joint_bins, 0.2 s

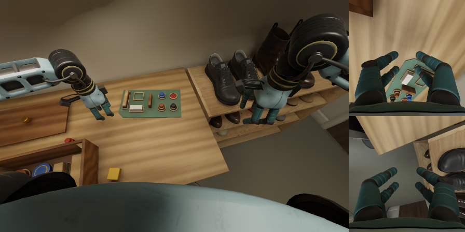R joints 81 64 -68 132 -83 103 -113, 354 -210 997, 0 0 -100, 100 0 0, 38, tips 18 -27 131, 19 27 131, -19 27 131, -19 -26 131. L joints 112 77 -123 123 -93 77 79, 388 307 888, 1 0 -100, 84 55 1, 34, tips 19 25 131, 19 -25 131, -19 -25 131, -19 25 131. Torso joints 669. Base. Camera 119 6 1352, 50 4 -87, 8 -100 0

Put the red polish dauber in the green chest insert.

128 128 128 128 128 128 128 86 128 128 128 128 128 128 128 128 128 128 128 128 130 169 133 137 120 144 146 77 128 128 128 128 128 128 128 128 128 128 128 128 128 128 128 128
